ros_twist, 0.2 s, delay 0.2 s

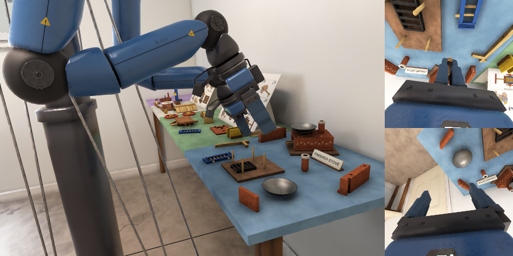R 349 -170 226, 46 -8 -89, 17 99 0, 94. L 406 152 101, 41 4 -91, -8 100 1, 11. Base. Camera 154 -698 376, 7 96 -27, 99 -10 -9

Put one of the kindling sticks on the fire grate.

right_twist: {linear: {x: 0.000, y: 0.000, z: 0.000}, angular: {x: 0.00, y: 0.00, z: 0.00}}
right_gripper: {position: 0.094}
left_twist: {linear: {x: -0.149, y: -0.176, z: -0.031}, angular: {x: 0.00, y: 0.02, z: 0.13}}
left_gripper: {position: 0.008}
cmd_vel: {linear: {x: 0.000, y: 0.000}, angular: {z: 0.00}}
